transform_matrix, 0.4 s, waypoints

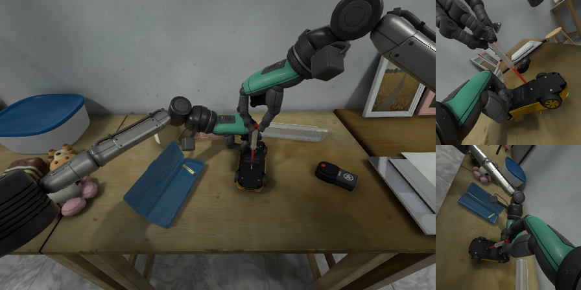R 553 -43 180, 4 -2 -100, 37 93 0, 2, tips 15 39 124, 24 56 125, 6 57 125, -10 43 56, -22 42 51. L 614 -48 51, 7 -47 -88, -8 88 -47, 0, tips 21 -44 80, 17 -50 125, 6 -44 74, -10 -40 66, -22 -38 60. Base. Head 5 25. Camera 222 7 418, 74 7 -67, 8 -100 -2
right matrix: -0.929 0.369 0.042 0.553 0.368 0.930 -0.017 -0.043 -0.045 -0.001 -0.999 0.180; gripper: 0.002; thumb: 0.015 0.039 0.124; index: 0.024 0.056 0.125; middle: 0.006 0.057 0.125; ring: -0.010 0.043 0.056; little: -0.022 0.042 0.051
left matrix: -0.994 -0.085 0.069 0.614 -0.108 0.877 -0.469 -0.048 -0.021 -0.473 -0.881 0.051; gripper: 0.000; thumb: 0.021 -0.044 0.080; index: 0.017 -0.050 0.125; middle: 0.006 -0.044 0.074; ring: -0.010 -0.040 0.066; little: -0.022 -0.038 0.060
base: 0.000 0.000 0.000
head: 0.081 0.429

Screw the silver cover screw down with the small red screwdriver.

right matrix: -0.773 0.633 0.034 0.553 0.632 0.774 -0.030 -0.043 -0.045 -0.001 -0.999 0.179; gripper: 0.000; thumb: 0.017 0.050 0.121; index: 0.022 0.050 0.124; middle: 0.006 0.052 0.124; ring: -0.011 0.042 0.056; little: -0.021 0.041 0.052
left matrix: -0.994 -0.085 0.068 0.614 -0.107 0.877 -0.467 -0.048 -0.020 -0.472 -0.881 0.050; index: 0.016 -0.053 0.125; ring: -0.010 -0.040 0.067
head: 0.078 0.429
